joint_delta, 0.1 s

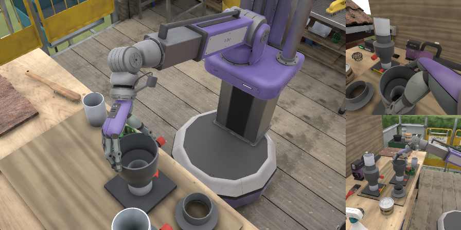R joints 1 109 152 28 -70 8, 759 104 1087, 0 52 -85, 100 2 1, 93, tips 18 -14 122, 23 110 117, 5 106 122, -12 102 120, -28 97 100. Torso joints 547. Base. Camera 1076 484 1779, -51 -42 -75, -63 77 0

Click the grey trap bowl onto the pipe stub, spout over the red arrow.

R497489497496505499498t501554497i498467507m500479502r500494501l500500500 T499 B500500500
